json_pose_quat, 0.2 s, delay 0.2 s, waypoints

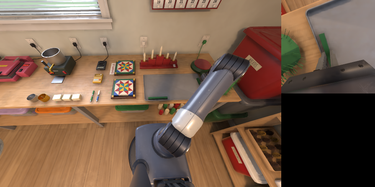R 496 -418 29, 0 -1 -100, 1 100 -1, 15. Base. Camera 11 149 687, 54 -2 -84, -5 -100 0
{"arm": {"position": [0.496, -0.418, 0.029], "rotation": [0.002, 0.007, 1.000, -0.003], "gripper": 0.015}, "base": [0.000, 0.000, 0.000]}

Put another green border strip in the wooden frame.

{"arm": {"position": [0.495, -0.408, 0.051], "rotation": [0.000, 0.008, 1.000, 0.001], "gripper": 0.012}}
